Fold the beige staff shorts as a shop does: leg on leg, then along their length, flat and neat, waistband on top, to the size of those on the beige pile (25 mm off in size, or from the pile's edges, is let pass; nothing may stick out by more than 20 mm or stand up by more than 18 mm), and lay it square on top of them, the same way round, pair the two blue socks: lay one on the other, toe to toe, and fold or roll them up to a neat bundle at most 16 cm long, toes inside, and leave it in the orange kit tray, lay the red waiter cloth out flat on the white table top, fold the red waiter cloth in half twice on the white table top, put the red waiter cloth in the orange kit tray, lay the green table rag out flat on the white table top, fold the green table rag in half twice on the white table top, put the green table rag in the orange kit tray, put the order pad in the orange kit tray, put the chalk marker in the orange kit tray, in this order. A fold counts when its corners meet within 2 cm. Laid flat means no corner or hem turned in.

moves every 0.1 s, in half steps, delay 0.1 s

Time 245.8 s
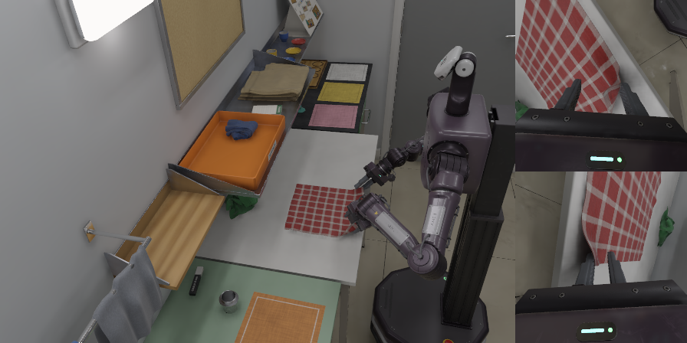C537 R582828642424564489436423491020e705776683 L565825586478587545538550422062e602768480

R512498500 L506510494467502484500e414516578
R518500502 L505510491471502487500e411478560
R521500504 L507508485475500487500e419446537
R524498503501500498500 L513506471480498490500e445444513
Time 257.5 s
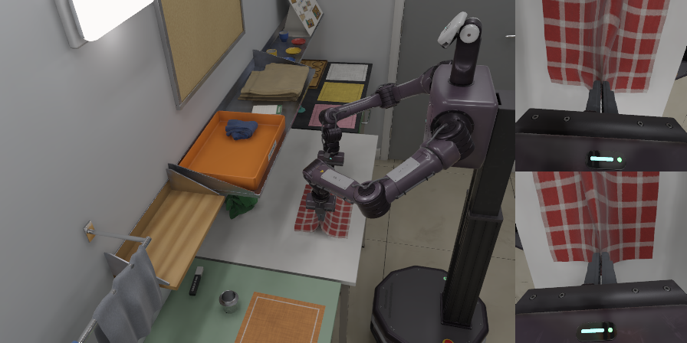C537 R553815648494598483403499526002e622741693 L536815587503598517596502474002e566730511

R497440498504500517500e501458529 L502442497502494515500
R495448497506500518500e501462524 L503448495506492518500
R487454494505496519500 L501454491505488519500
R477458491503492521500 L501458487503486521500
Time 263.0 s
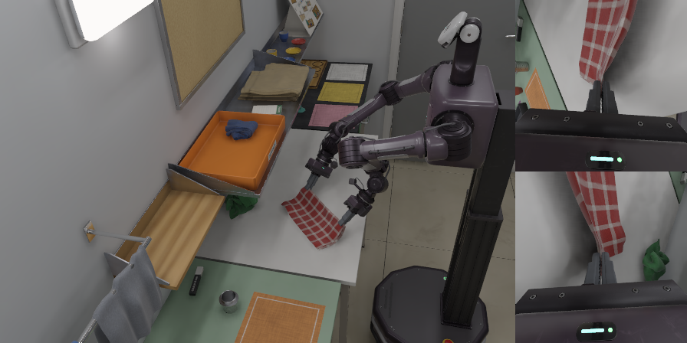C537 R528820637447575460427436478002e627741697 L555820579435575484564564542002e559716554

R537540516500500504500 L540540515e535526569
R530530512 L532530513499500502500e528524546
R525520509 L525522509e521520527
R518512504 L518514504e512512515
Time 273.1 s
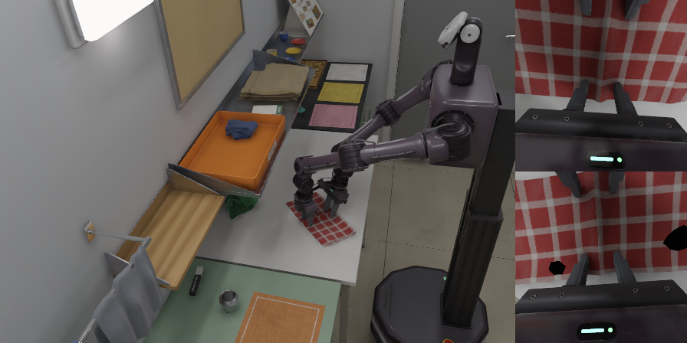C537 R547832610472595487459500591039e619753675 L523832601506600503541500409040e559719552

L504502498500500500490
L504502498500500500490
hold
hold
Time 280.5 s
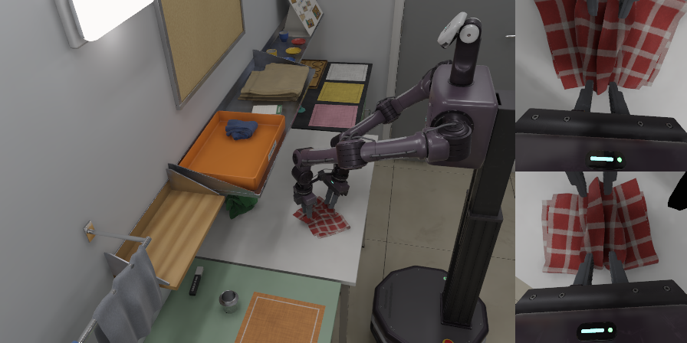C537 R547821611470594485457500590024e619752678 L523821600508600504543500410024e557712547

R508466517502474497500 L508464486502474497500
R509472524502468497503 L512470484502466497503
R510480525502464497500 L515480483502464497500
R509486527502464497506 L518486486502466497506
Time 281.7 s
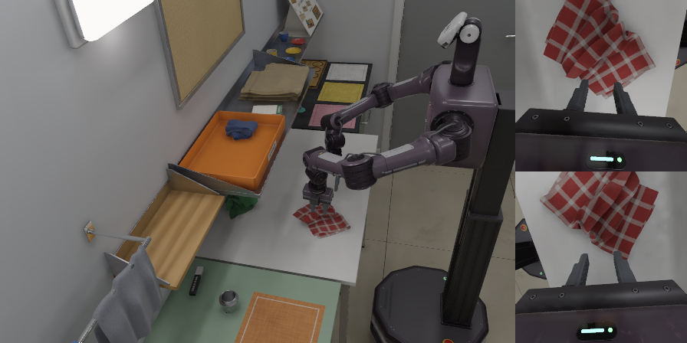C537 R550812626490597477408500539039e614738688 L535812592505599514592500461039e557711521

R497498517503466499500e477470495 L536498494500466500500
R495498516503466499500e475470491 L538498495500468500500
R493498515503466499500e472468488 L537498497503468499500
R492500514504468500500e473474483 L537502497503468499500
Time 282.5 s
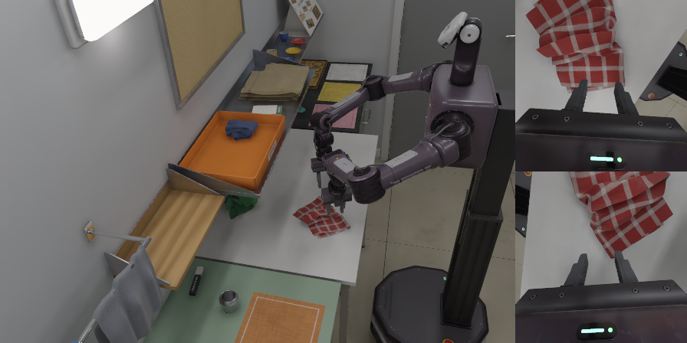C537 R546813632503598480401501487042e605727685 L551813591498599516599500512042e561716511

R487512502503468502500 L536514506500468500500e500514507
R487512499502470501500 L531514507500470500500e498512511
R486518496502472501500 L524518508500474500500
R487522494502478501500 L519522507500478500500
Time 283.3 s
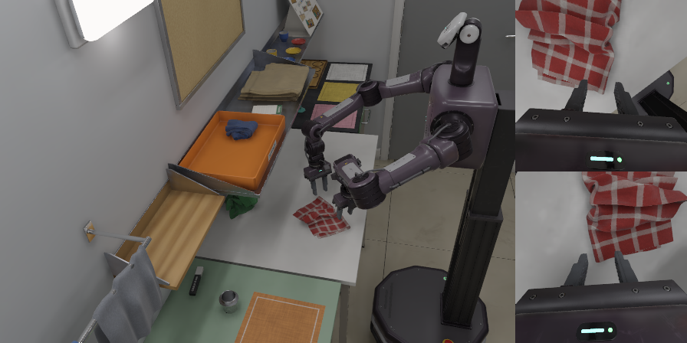C537 R540820631509598484411500455042e597725672 L560820593493599515589500545042e562723513

L503498502
hold
hold
R503498502500498500500
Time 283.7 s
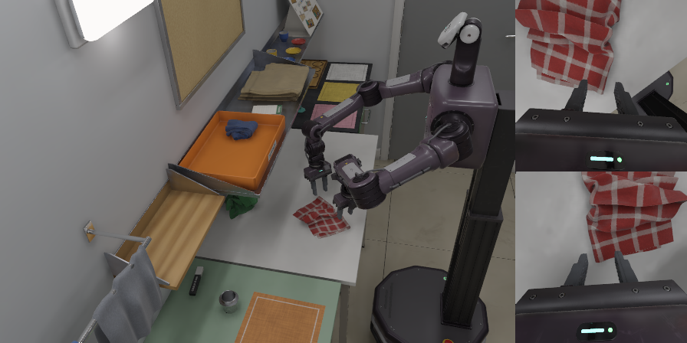C537 R540820631508598484411500455042e597725672 L560820593492599515589500546042e562723514

R499508497499494502518 L499508497500506504496
R495526490497486505500 L498528492497516508500
R495540490497486505500 L498542492496518507500
R498544496 L498544496498510503500
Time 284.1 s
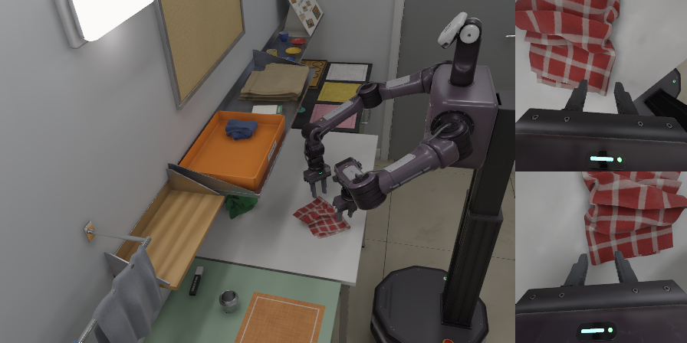C537 R539824630507598483414498449042e597726670 L559824592490598515592503539042e563724514

R503540499 L501538498
R504530500 L503530499
R504518500 L504520500
R503506502
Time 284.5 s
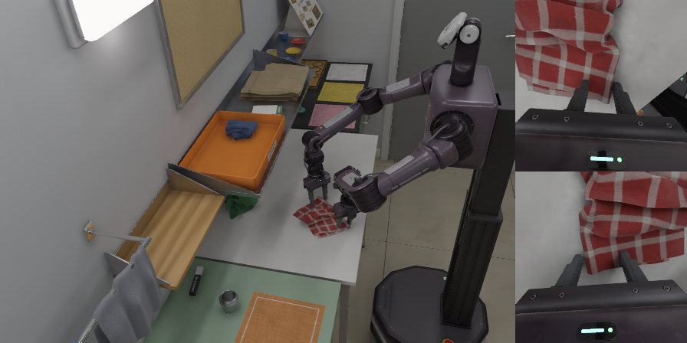C537 R539832630507598483415497448060e597730664 L559832592490598514593504537038e564728515

hold
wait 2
R504500500500500500493 L502502501500500500496
hold
hold
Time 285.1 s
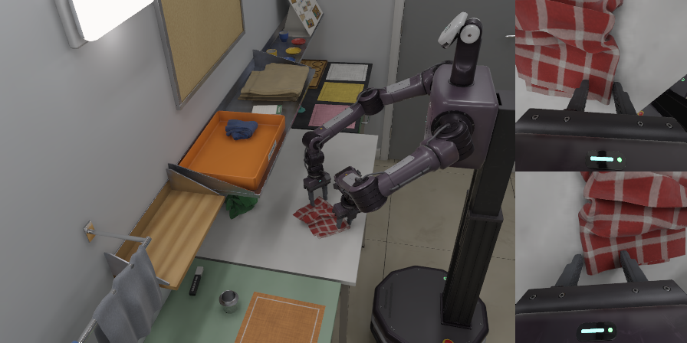C537 R539832630507598483415497447060e597731664 L559832592489598514593505537038e564728515

hold
hold
hold
hold
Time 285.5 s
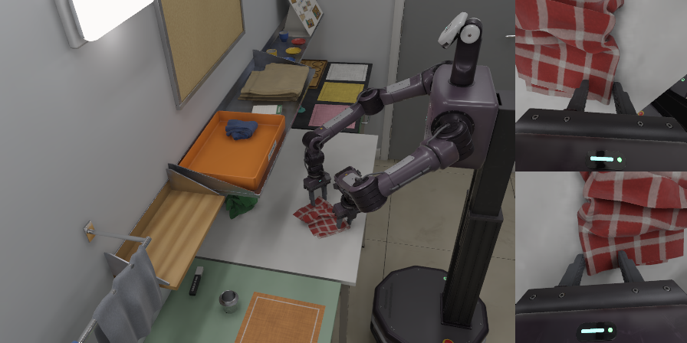C537 R539832629506598483415497447053e597731664 L559832592489598514593505537038e564728516

hold
R506500501500500500493 L504502500501500498496
R510500504 L506502501
R511500505501500498494 L508502503501500498497
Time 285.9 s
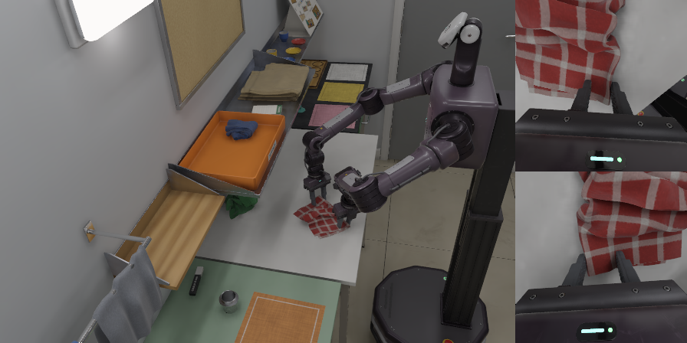C537 R539832630506598483415496447046e597731664 L559832592489598515593505537031e564728515

R510500506 L508502503
R512502507500500500493 L509502501500500500496
R512502507 L509502501
R513500506 L509502501
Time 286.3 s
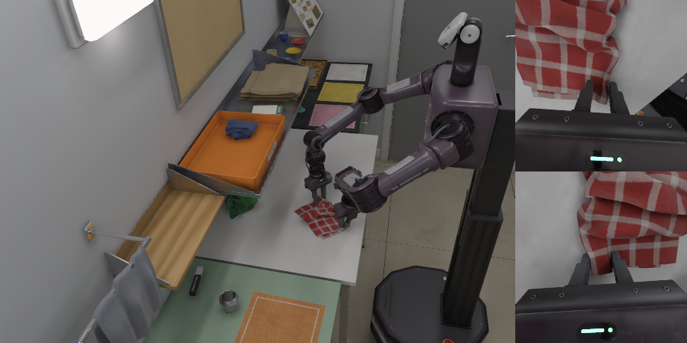C537 R540832630506598483415496447034e597731667 L560832592489598515593505537024e564728515

R513502506 L508502503
hold
R508500503
hold
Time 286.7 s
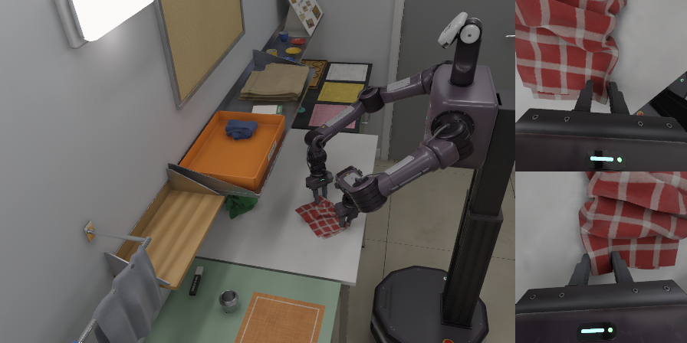C537 R541832631506598483415496447034e598731669 L560832592489598515593505537024e564729516

hold
hold
R504502500501500498490 L506502499501500498496
hold
hold
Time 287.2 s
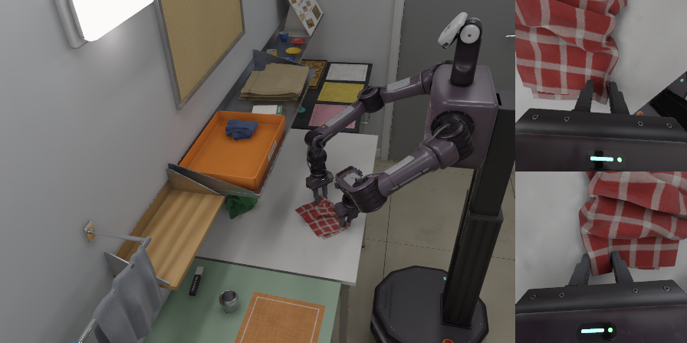C537 R541832631506598483415497447034e598731669 L560832592489598515593505537024e564729515

L503502499498500499500
Le496496510
hold
hold
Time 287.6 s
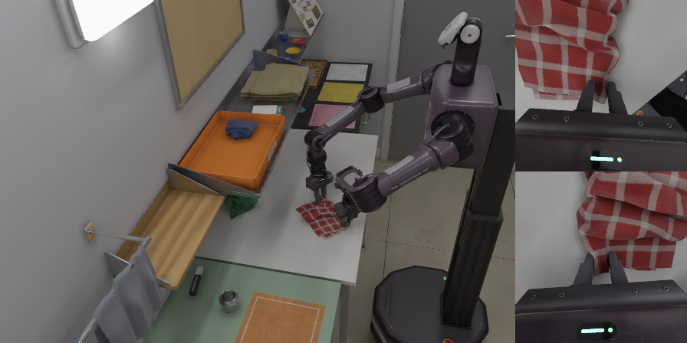C537 R541832631507598483415497447024e598731668 L560832592489598514593505536020e563728516

hold
R505502503500500500490 L503502499500500500494
hold
hold
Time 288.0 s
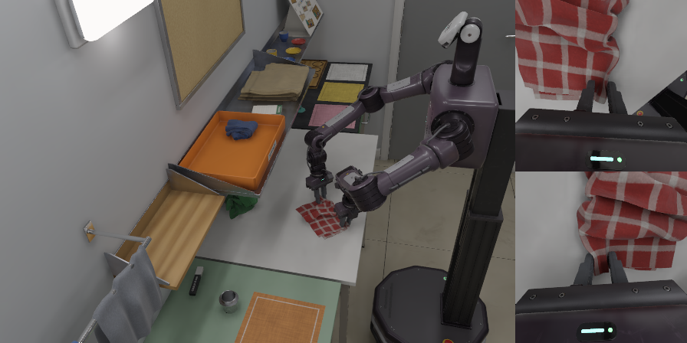C537 R541832631506598483415496447024e598731668 L560832592489598514593505536020e563728516

hold
hold
hold
R504502500500500500493 L504502500501500498493
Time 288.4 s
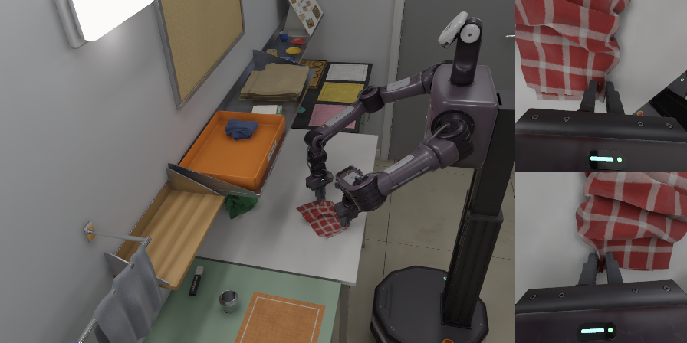C537 R541832631506598483415496447014e598731669 L560832592489598514593505536014e563728516

R504502500500500500493 L504502500501500498493
L503504499500500500495
hold
hold
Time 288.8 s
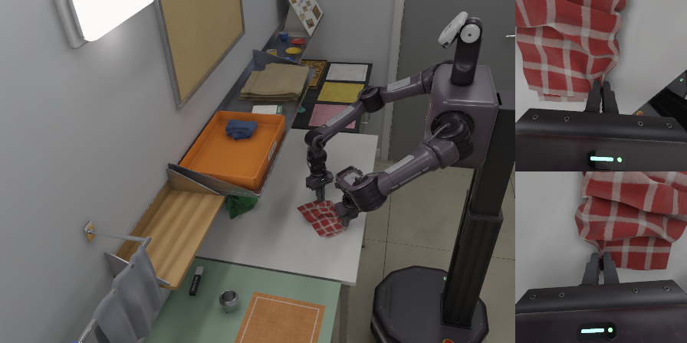C537 R541832631506598483415496447007e598731669 L561832593489598515593505536003e563728516

hold
hold
hold
hold
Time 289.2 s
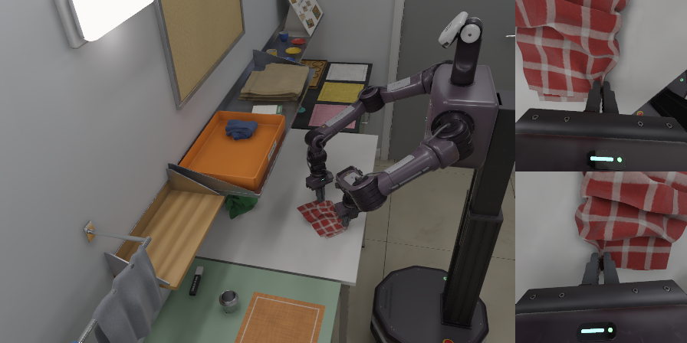C537 R541832631506598483415496447007e598731669 L561832593489598515593505536003e563728516

hold
hold
hold
hold
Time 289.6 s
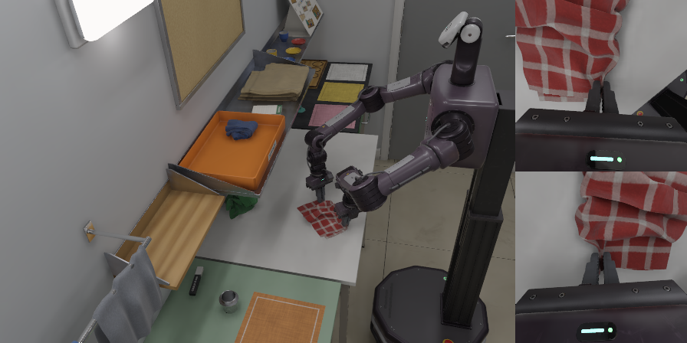C537 R541832631506598483415496447007e598731669 L561832593489598515593505536003e563728516

hold
hold
hold
hold
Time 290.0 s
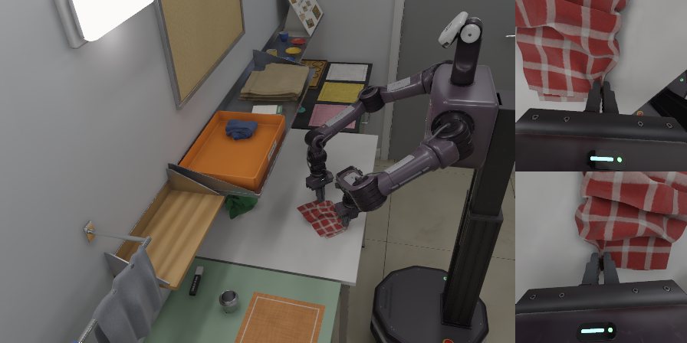C537 R541832631506598483415496447007e598731669 L561832593489598515593505536003e563728516

hold
hold
hold
hold
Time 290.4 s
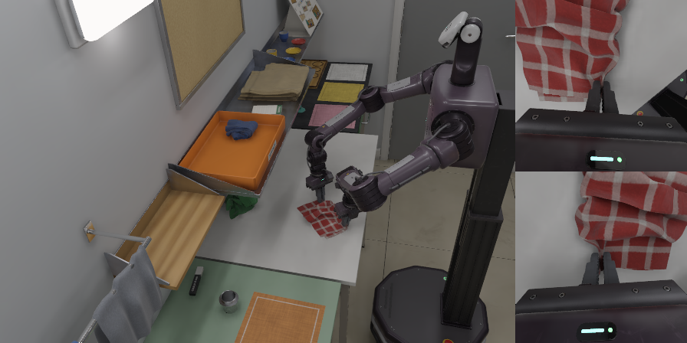C537 R541832631506598483415496447007e598731669 L561832593489598515593505536003e563728516

hold
hold
hold
hold
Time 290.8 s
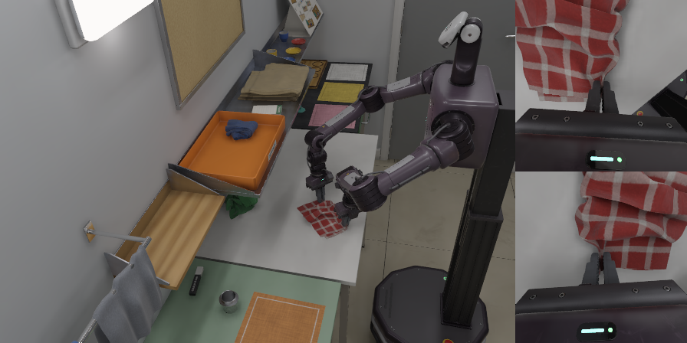C537 R541832631506598483415496447007e598731669 L561832593489598515593505536003e563728516

hold
hold
hold
hold
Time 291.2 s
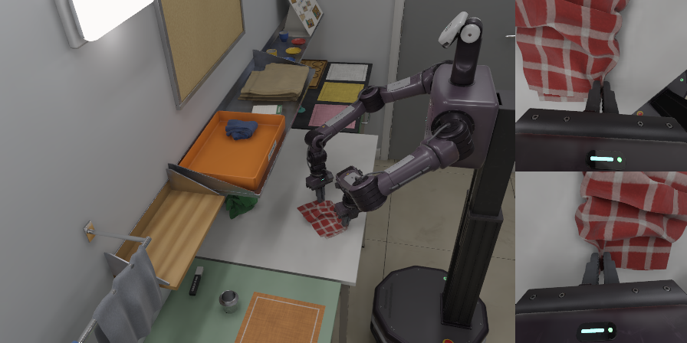C537 R541832631506598483415496447007e598731669 L561832593489598515593505536003e563728516

hold
hold
hold
hold
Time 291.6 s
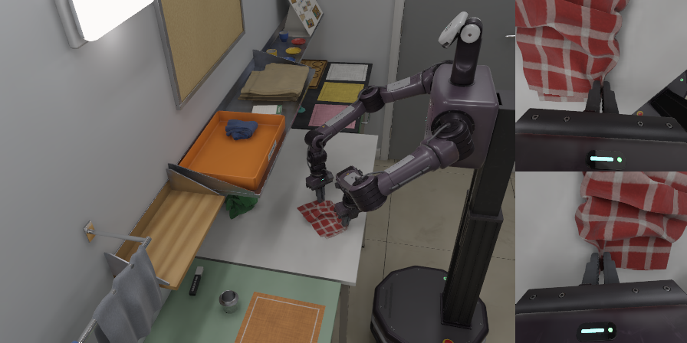C537 R541832631506598483415496447007e598731669 L561832593489598515593505536003e563728516

hold
hold
hold
hold
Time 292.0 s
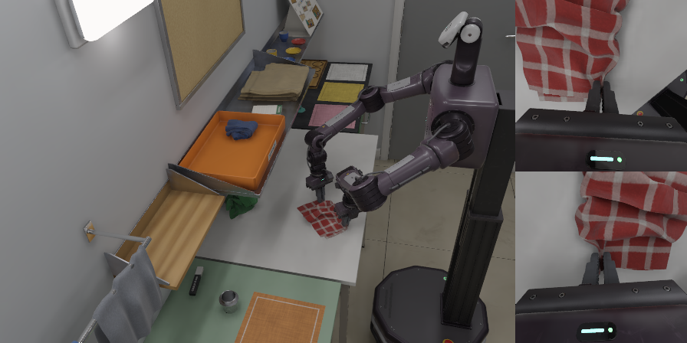C537 R541832631506598483415496447007e598731669 L561832593489598515593505536003e563728516

hold
hold
hold
hold
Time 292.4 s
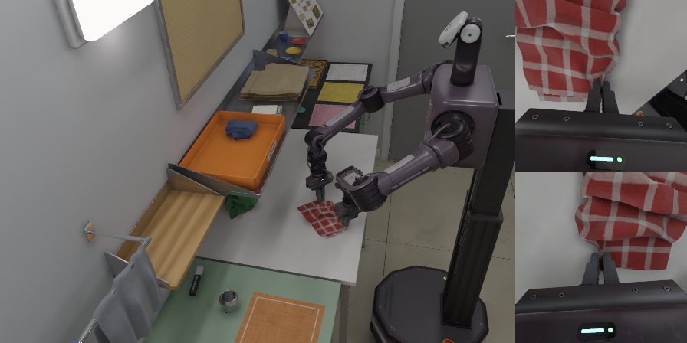C537 R541832631506598483415496447007e598731669 L561832593489598515593505536003e563728516

hold
hold
hold
hold
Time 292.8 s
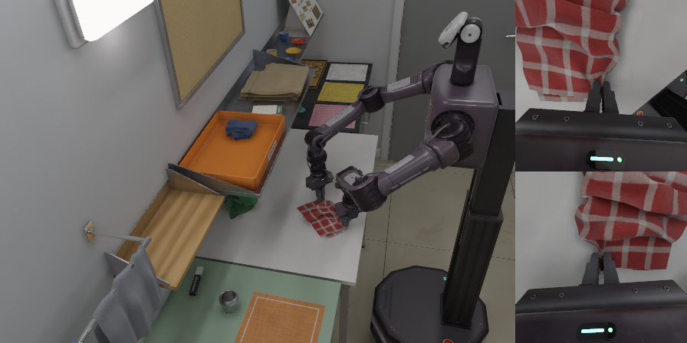C537 R541832631506598483415496447007e598731669 L561832593489598515593505536003e563728516

hold
hold
hold
hold
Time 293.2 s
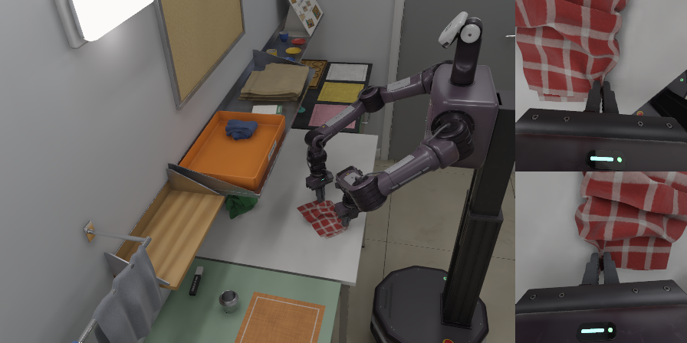C537 R541832631506598483415496447007e598731669 L561832593489598515593505536003e563728516

hold
hold
hold
hold
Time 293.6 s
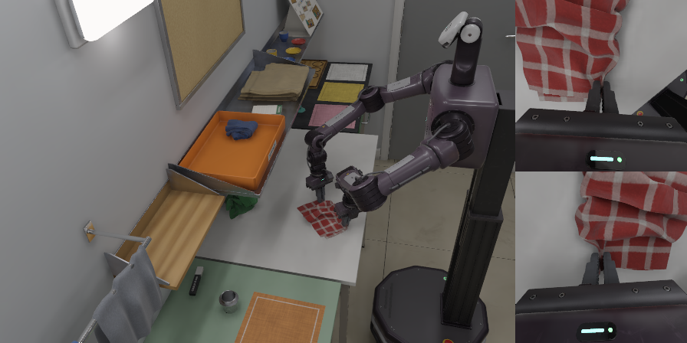C537 R541832631506598483415496447007e598731669 L561832593489598515593505536003e563728516

hold
R503496502501504498500 L504496498498496499500
R504488505501506498500 L503488495499494497500
R500478507500506500500 L505478491501494498500
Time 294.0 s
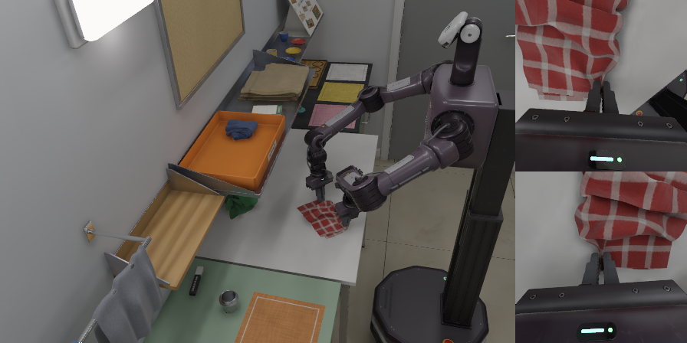C537 R541832632507598484414497449007e598731669 L561832592490598514593504538003e563728516

R498468511499506502500 L509470489500494500500
R498460515500508500500 L510462487500494500500
R495454516499508502500 L511456483500494500500
R491450515497508505500 L505452480497494505500
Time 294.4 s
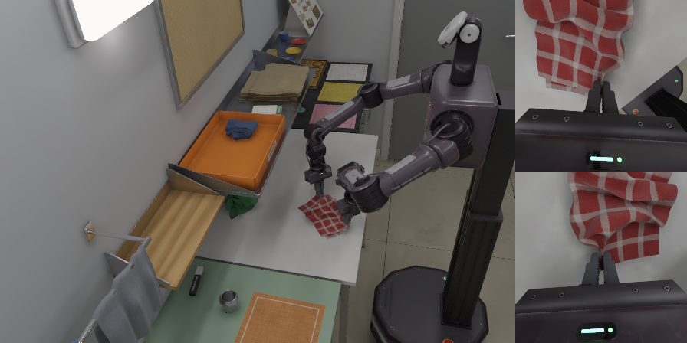C537 R540825634505598483412497453007e599728673 L562825590489598514591504542003e564725512

R486448515494510510500 L498448477495494511500e495472490
R481450512492510514500 L493450477493496515500
R480454509492508516500 L488454478492498516500
R479458503492506516500 L482460480489498517500
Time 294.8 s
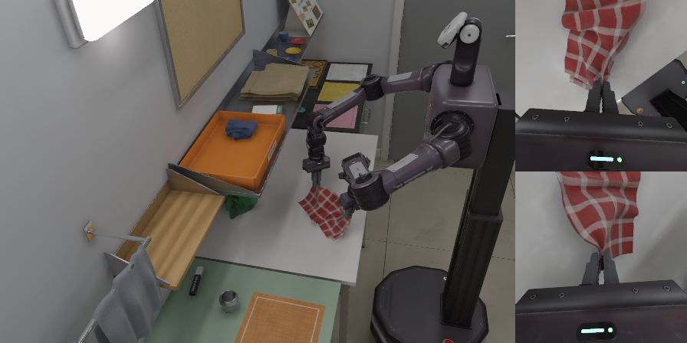C537 R536814637496598479409487460007e602725682 L561814585480598510589513544003e563720508

R477462500492506516500 L479464477491498515500
R472464497492506516500 L473464476492500516500
R465466492491506518500 L466466474491500518500
R462468488491506518500 L462470474491500518500
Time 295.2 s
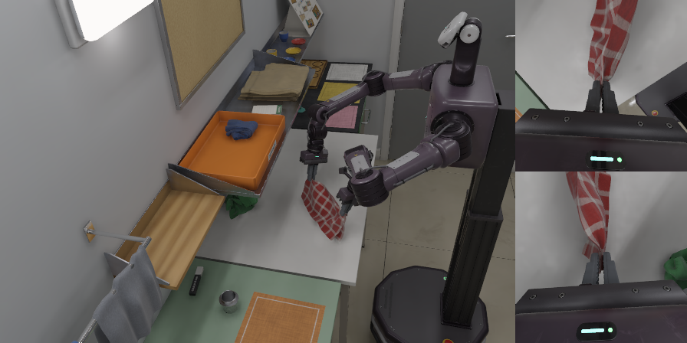C537 R530806637482595474410473465007e606723689 L555806580468595504586527543003e563716508

R461472487492506516500 L459474475491498518500
R460480485492504516500 L459480475492498516500e493472503
R458486484494504517500 L459486475492498516500e491468506
R458490484494504517500 L457490478492498516500e493478507
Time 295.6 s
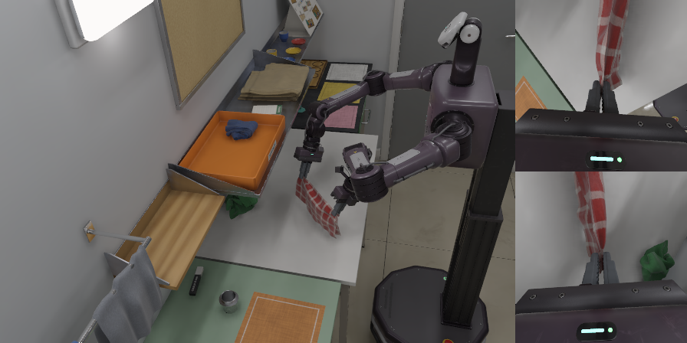C537 R520801634470590469413460470007e607723689 L546801574457590499581540542003e562711507

R457492483492504516500 L459494479492496516500
R458496484493504515500 L460494480493496515500
R461496483494502513500 L462496481494498513500
R469496485495502511500 L468496483495498511500
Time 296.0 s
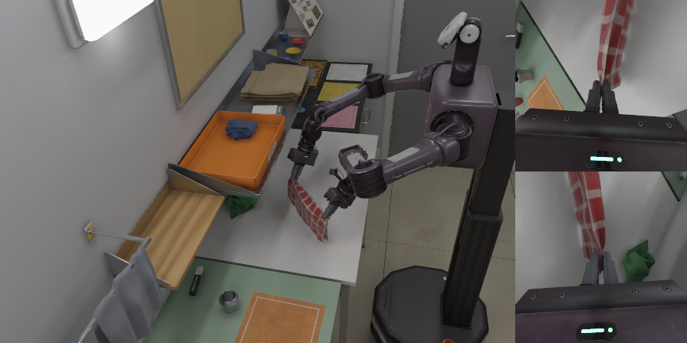C537 R510800630459584466418449475007e606725687 L536800570447585493575551542003e561708508

R477496488496502510500 L476496485496498510500
R485498493499502506500 L485498491497500508500
R492498497500502504500 L490498496
R497498501 L498498499499498502500
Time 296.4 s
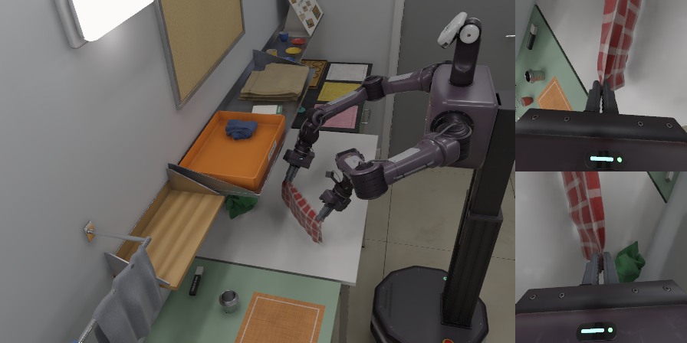C537 R505799628454581464420444477007e604727684 L531799567442581491572556541003e562708507

R502498501499500502500
hold
hold
hold
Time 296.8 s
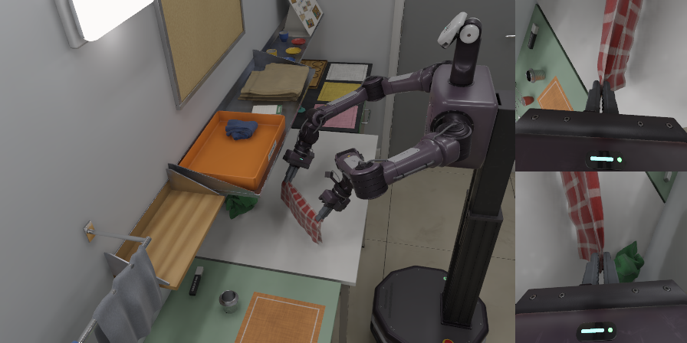C537 R505799628453581464421444477007e604727684 L530799567442581491571556541003e562708507

hold
hold
hold
R503496502
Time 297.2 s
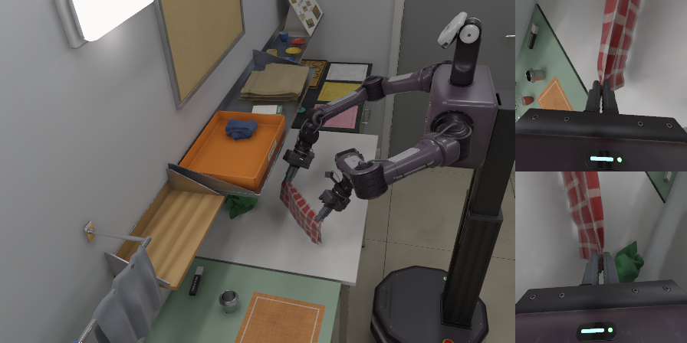C537 R505799628453581464421444477007e604727684 L530799567442581491572556541003e562708507

hold
hold
R502498501
hold
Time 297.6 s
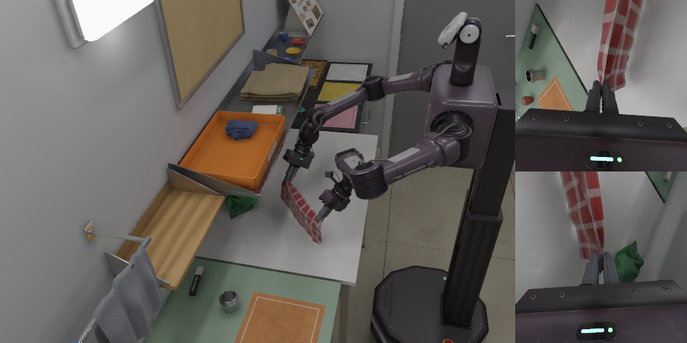C537 R505799628453581464421444477007e604727684 L530799567442581491572556541003e562708507

hold
hold
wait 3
R505508503 L506508501
R511516505e498500499 L510516504
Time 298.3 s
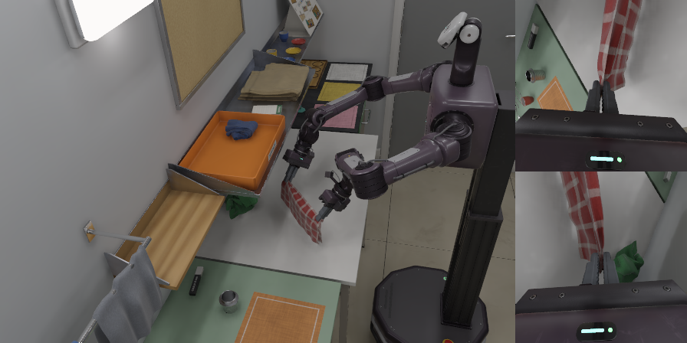C537 R505799628453581464421444477007e604727684 L530800567442581491571556542003e562708507

R518520509501500498500e502502501 L517520506500500500500
R521520511502500497500e503504502 L523520509502502497500
R529524513503498492500e503506499 L529524511503502492500
R534526514505498489500e501502498 L535526512505502489500
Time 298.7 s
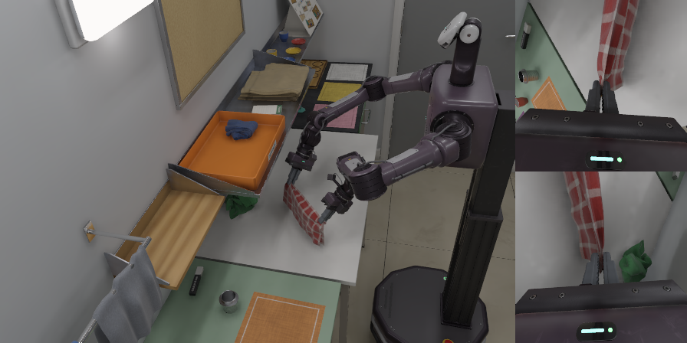C537 R508805629455582465419446476007e605727685 L534805569444582492573554542003e561711509

R540532515506498487500 L540530515506502487500
R543536517507496485500 L543536517507502485500
R544540520509496482500 L545540518507504481500
R545544518510496480500 L545544518508504479500e502512497
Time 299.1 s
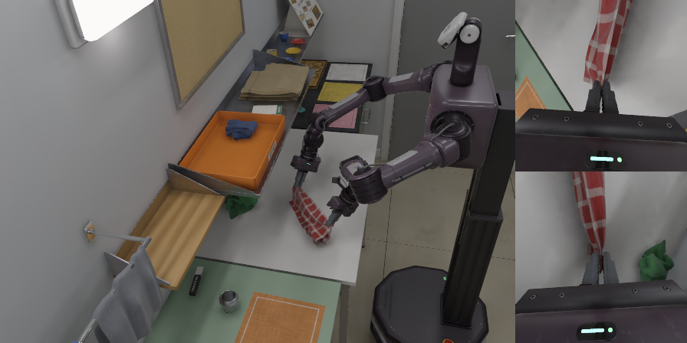C537 R517812633465588467415456472007e606728686 L542812572453588497579544542003e562714509

R545546518510496480500 L543546517510504480500e504512498
R542546519510496480500 L542546516510504480500
R539544517508496479500 L538542514509504477500
R534538514508496479500 L534540514508504479500
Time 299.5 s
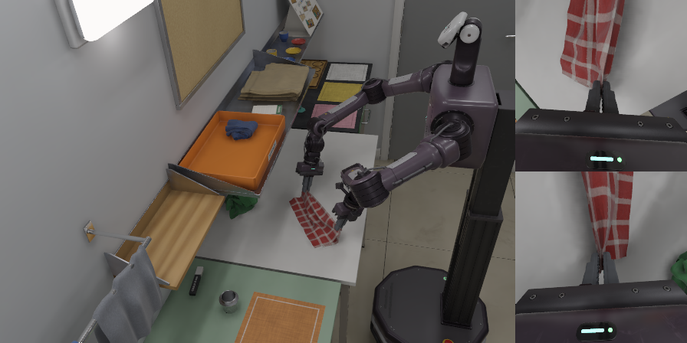C537 R526822637480594473410472467007e605729683 L551823576467594504586529542003e563717508

R529532511510496480500 L527534510509504482500
R521526508509498482500 L524528508509504482500
R517520506507498485500 L516518505508504484500
R514512504506498490500 L511512502506502487500
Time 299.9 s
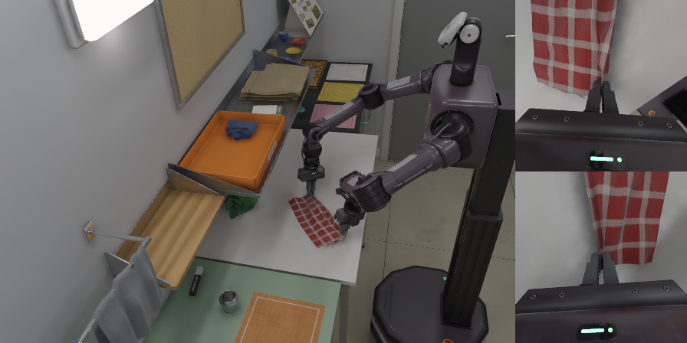C537 R531830639495597478408487463007e600730674 L557830578481598511590513541003e564721507

R510504504504498493500 L506506501
hold
hold
hold
